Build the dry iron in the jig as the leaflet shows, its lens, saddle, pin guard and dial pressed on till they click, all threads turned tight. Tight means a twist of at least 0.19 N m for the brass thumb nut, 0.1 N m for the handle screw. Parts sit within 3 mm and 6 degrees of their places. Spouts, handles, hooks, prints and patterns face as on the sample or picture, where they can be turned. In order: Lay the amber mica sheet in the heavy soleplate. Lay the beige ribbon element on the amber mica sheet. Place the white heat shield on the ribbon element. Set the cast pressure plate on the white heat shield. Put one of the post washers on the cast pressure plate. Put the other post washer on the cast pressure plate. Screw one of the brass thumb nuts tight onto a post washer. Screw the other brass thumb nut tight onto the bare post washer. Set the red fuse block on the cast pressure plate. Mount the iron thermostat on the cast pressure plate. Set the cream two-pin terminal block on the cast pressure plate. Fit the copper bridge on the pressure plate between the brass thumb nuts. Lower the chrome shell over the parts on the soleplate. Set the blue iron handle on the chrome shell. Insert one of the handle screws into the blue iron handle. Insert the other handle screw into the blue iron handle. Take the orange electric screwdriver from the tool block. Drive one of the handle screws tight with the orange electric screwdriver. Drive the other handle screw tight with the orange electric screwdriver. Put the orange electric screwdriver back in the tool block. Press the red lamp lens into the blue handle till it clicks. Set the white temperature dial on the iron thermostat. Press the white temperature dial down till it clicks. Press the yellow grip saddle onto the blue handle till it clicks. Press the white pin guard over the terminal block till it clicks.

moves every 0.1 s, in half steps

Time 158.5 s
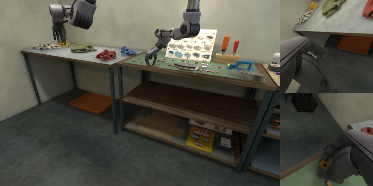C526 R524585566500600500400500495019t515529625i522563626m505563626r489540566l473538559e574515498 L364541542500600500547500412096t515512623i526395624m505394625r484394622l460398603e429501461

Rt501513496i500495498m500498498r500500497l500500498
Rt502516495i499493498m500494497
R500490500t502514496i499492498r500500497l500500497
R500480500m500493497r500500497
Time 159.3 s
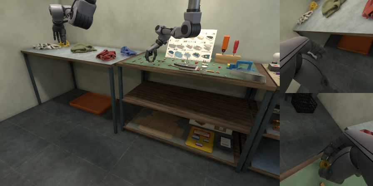C526 R524578566500600500400501495017t515532624i522563626m505564625r489540559l473538554e575515497 L364541542500600500547500412096t515512623i526395624m505394625r484394622l460398603e429501461

Rr500501497l500501498
R499496502
hold
Rr500501499l500501498
hold
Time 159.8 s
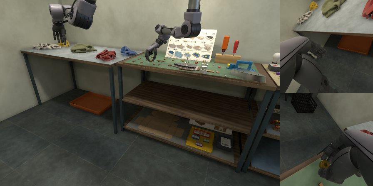C526 R524577566501600500400501495017t515532624i522563626m505564625r488542556l473539552e575515497 L364541542500600500547500412096t515512623i526395624m505394625r484394622l460398603e429501461

hold
R518498495500494500500
R541496487500486500500
R571494479500472500500
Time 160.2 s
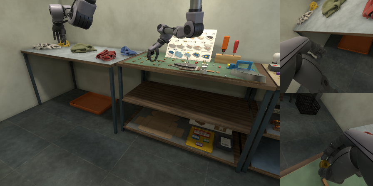C526 R528577565501600500401501490017t515532624i522563626m505564625r488542556l472539551e579515497 L364541542500600500547500412096t515512623i526395624m505394625r484394622l460398603e429501461

R589492474500460500500
R602490472500448500500
R605490470498442501500
R605490470498440501500
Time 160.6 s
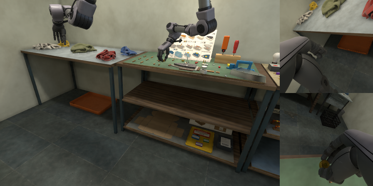C526 R551575558500600500412500452017t515532624i522563626m505564625r488542556l472539551e598511500 L364541542500600500547500412096t515512623i526395624m505394625r484394622l460398603e429501461

R605490470500438500500
R605490468500438500500
R603490470498440499500
R596492472498448499500
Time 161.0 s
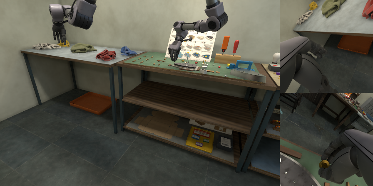C526 R572573551500600501442500419017t515532624i522563626m505564625r488542556l472539551e614505503 L364541542500600500547500412096t515512623i526395624m505394625r484394622l460398603e429501461

R586492475498456499500
R569494478501468498500
R555496485501478498500
R534498489498486499500
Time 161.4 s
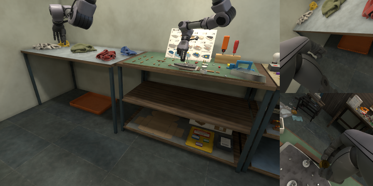C526 R586572547500600501460501408017t515532624i522563626m505564625r488542556l472539551e624498503 L364541542500600500547500412096t515512623i526395624m505394625r484394622l460398603e429501461

R520498495
R509498496500498500500
hold
hold
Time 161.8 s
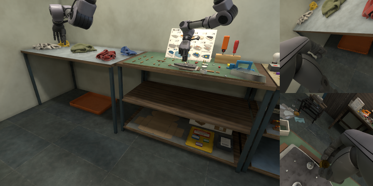C526 R588571547500600500462500408017t515532624i522563626m505564625r488542556l472539551e626496503 L364541542500600500547500412096t515512623i526395624m505394625r484394622l460398603e429501461

hold
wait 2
R514502496
R526504491500498500500
R530506490
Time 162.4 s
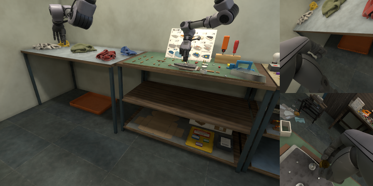C526 R590572546500600500462500407017t515532624i522563626m505564625r488542556l472539551e628495503 L364541542500600500547500412096t515512623i526395624m505394625r484394622l460398603e429501461

R521506494
R507508496
R503510497t503513496i499492497m500493497r500501500l500501500
R500510500
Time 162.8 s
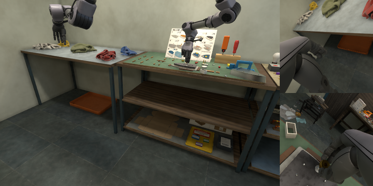C526 R593573545500600500463500407017t515531624i522563625m505564625r488542556l472539551e629494502 L364541542500600500547500412096t515512623i526395624m505394625r484394622l460398603e429501461

R500508500
R500506500
R500504500
R500502500
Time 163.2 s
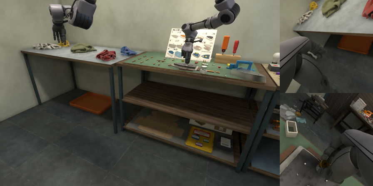C526 R593575545500600500463500407017t516531624i522562625m505563625r488543556l472540551e628495502 L364541542500600500547500412096t515512623i526395624m505394625r484394622l460398603e429501461

hold
hold
R500504500t500513496
R500510500
R500512500
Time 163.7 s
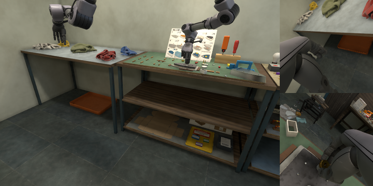C526 R593576545500600500463500407017t515531624i522562625m505563625r488543556l472540551e627495502 L364541542500600500547500412096t515512623i526395624m505394625r484394622l460398603e429501461

R500512500
R500510500
R500508500
hold
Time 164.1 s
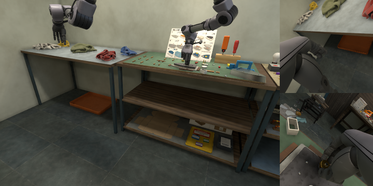C526 R593578544500600500463500407017t514531624i522562625m505563625r488543556l472540551e626497501 L364541542500600500547500412096t515512623i526395624m505394625r484394622l460398603e429501461

hold
hold
R500500500500528500500
R500500500500558500500
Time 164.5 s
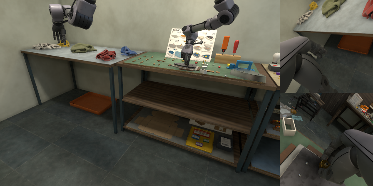C526 R593578544500600500456500410017t514531624i522562625m505563625r488543556l472540551e627495501 L364541542500600500547500412096t515512623i526395624m505394625r484394622l460398603e429501461

R500500500500584500500
R500500500502600501500t503514496
R500500500502610501500
R500500500501612502500
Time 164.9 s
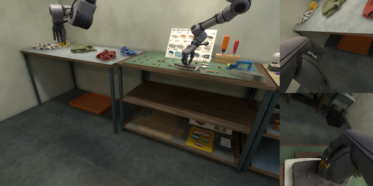C526 R592578544501600500406501467017t515531624i522562625m505564625r488543556l472540551e641481500 L364541542500600500547500412096t515512623i526395624m505394625r484394622l460398603e429501461

R500500500501612502500
R502500501502610501500
R500500500502600501500
R500500500502588501500
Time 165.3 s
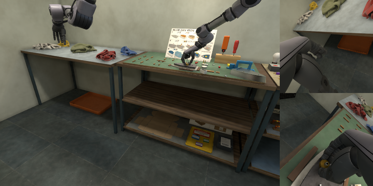C526 R592578544500600500408501539017t515532624i522563625m505564625r488543556l472540551e646474488 L364541542500600500547500412096t515512623i526395624m505394625r484394622l460398603e429501461

R502500501502580501500
R500500500502578501500
R502500501502574499500
R500500500502574499500
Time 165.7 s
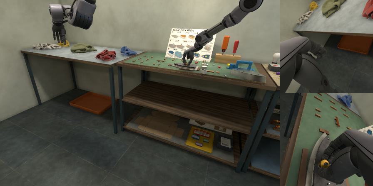C526 R592578544500600500443500582017t515532624i522563625m505564625r488543556l472540551e636480469 L364541542500600500547500412096t515512623i526395624m505394625r484394622l460398603e429501461

R500500500502576501500
R500500500502578501500
R499502502501582498500
R499500502501596498500
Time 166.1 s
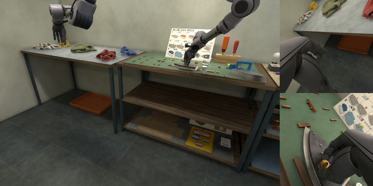C526 R592579544500600500497500600017t515531624i522563625m505564625r488543556l472540551e623487457 L364541542500600500547500412096t515512623i526395624m505394625r484394622l460398603e429501461

R499500502500606500500
R501500502502612501500
R501500502500612500500
R501500502500610500500
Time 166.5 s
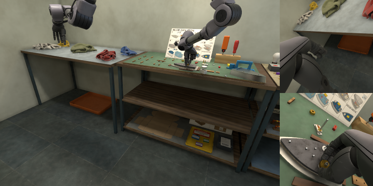C526 R592578545499600501570500572017t515531624i522563625m505564625r488543556l472540551e603498454 L364541542500600500547500412096t515512623i526395624m505394625r484394622l460398603e429501461

R501500502498612499500
R502500501498612499500
R502500501498606499500
R502500501498592499500
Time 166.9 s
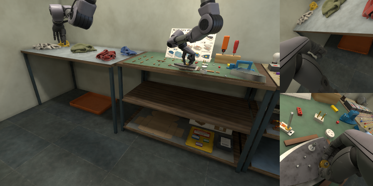C526 R592578545499600502600501501017t515531624i522563625m505564625r488543556l472540551e590508466 L364541542500600500547500412096t515512623i526395624m505394625r484394622l460398603e429501461

R502500501496566499500t501513496
R500500500498534499500
R500500500498512499500
hold
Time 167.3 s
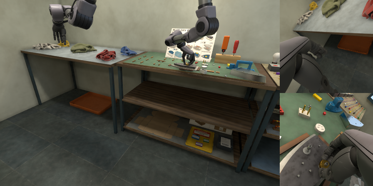C526 R592578545500600501598500478017t515531624i522562625m505564625r488543556l472540551e589511474 L364541542500600500547500412096t515512623i526395624m505394625r484394622l460398603e429501461

hold
Rt501509498i500495499m500495498
Rt500502500i500499500m500499500
Rt500499500i500501500m500501500
hold
Rt500499500i500501500m500501500
Ri500501500m500501500
Rt500496500i500504500m500504500
hold
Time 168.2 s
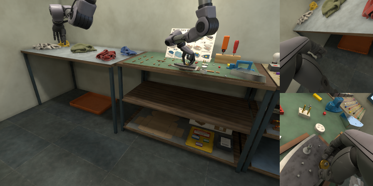C526 R592578545500600500598500479023t515528625i522565625m505566625r488543556l472540551e589511474 L364541542500600500547500412096t515512623i526395624m505394625r484394622l460398603e429501461

Rr500499501l500499501
Rt500498500i500502500r500499505l500499504
R500500500500492500500r500497507l500499504
R498500499500468500500r500498507l500499505
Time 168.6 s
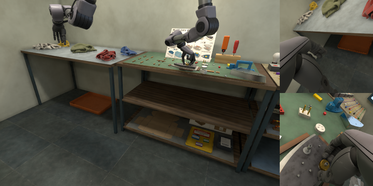C526 R592578545500600500598500481029t515525624i522569625m505569625r488541560l473539554e589511474 L364541542500600500547500412096t515512623i526395624m505394625r484394622l460398603e429501461

R497500497500442500500r500499505l500499504
R497502495500416500500r500500503l500499504
R499500498502402501500
R501498498502392501500r500500501
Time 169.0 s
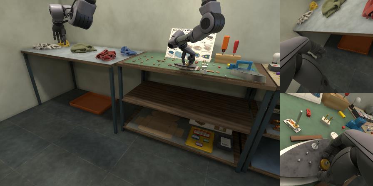C526 R591579545500600500594500534029t515525624i522569625m505569625r489540565l473538559e592506462 L364541542500600500547500412096t515512623i526395624m505394625r484394622l460398603e429501461

R503498497502390501500
R503500497502392501500
R501500498502394501500
R501500498502392501500
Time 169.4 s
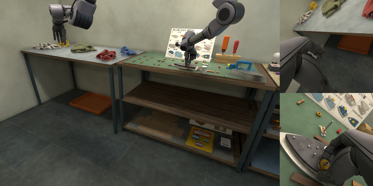C526 R592579544501600500543500590029t515525624i522569625m505569625r489540566l473538559e608495454 L364541542500600500547500412096t515512623i526395624m505394625r484394622l460398603e429501461

R501498496502394501500
R503498497499406502500
R502498499499414502500
R502498501499418502500
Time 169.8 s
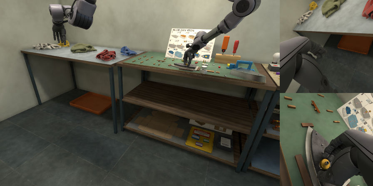C526 R592579544500600500474500597029t515525624i522569625m505569625r489540566l473538559e626485459 L364541542500600500547500412096t515512623i526395624m505394625r484394622l460398603e429501461

R504500501500424500500
R502500501500426500500
R502500501500428500500
R502500501500424500500
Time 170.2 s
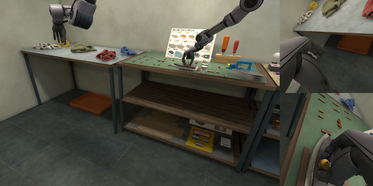C526 R593579544501600501428500570029t515525624i522569625m505569625r489540566l473538559e638479472 L364541542500600500547500412096t515512623i526395624m505394625r484394622l460398603e429501461

R501500502498422499500
R501498502498416499500
R502498501498408501500
R500498500498402501500
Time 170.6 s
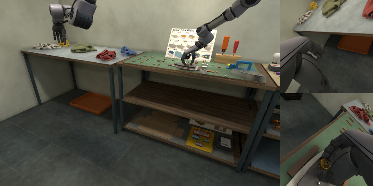C526 R593579544501600501401500517029t515525624i522569625m505569625r489540566l473538559e646473493 L364541542500600500547500412096t515512623i526395624m505394625r484394622l460398603e429501461

R499498502498394499500
R499500502498390499500
R499500502496390499500
R499500502496402499500
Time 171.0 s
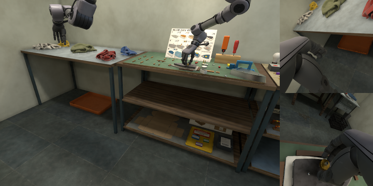C526 R593579544499600502418500443029t515525624i522569625m505569625r489540566l473538559e639484501 L364541542500600500547500412096t515512623i526395624m505394625r484394622l460398603e429501461

R500500500499422498500
R501500498499450498500
R501502498497478497500
hold
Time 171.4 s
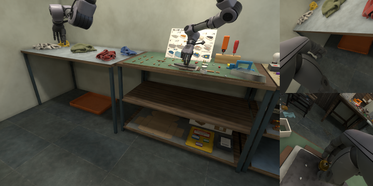C526 R593578544499600501446500416029t515525624i522569625m505569625r489540566l473538559e630493502 L364541542500600500547500412096t515512623i526395624m505394625r484394622l460398603e429501461

Rt500501500
R500500500501500498500t500504500i500497500m500497500
Rt500505500i500495500m500493500
Rt500505500m500491500
